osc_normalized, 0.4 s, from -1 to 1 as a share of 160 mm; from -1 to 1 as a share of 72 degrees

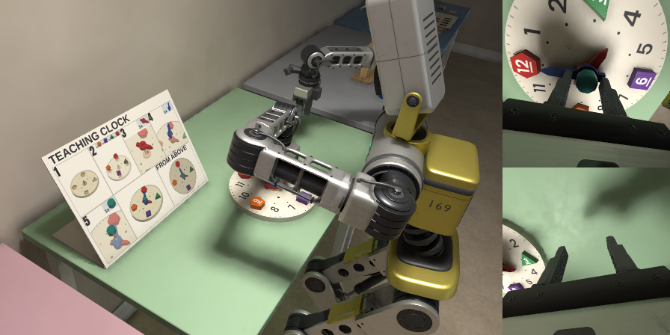R 350 -360 122, 0 0 -100, -17 -99 0, 62. L 350 -80 61, 0 0 -100, -97 26 0, 43. Base. Camera 117 924 845, 24 -77 -60, -93 -35 8

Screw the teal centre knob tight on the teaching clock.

[0.000, 0.000, 0.000, 0.000, 0.000, 0.000, -0.13, 0.002, 0.000, -0.001, 0.002, -0.006, 0.637, 0.21, 0.000, 0.000, 0.000]
